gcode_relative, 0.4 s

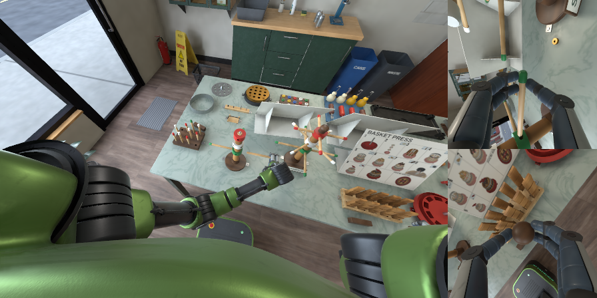R 269 -757 213, 51 -19 -84, -75 -57 -33, 28, tips 0 -23 145, 12 22 146, -12 22 146. L 510 -174 164, 86 -4 -50, -50 7 -86, 8, tips 0 13 146, 12 -13 147, -12 -11 146. Base. Camera 97 8 898, 49 10 -86, 20 -98 0

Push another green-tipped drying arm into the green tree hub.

T1 G91 G1 X0.1 Y0.3 Z0.2 A0.0 B0.0 C0.0 S12.6
T2 G91 G1 X0.1 Y11.3 Z-1.3 A0.0 B0.0 C0.0 S0.0
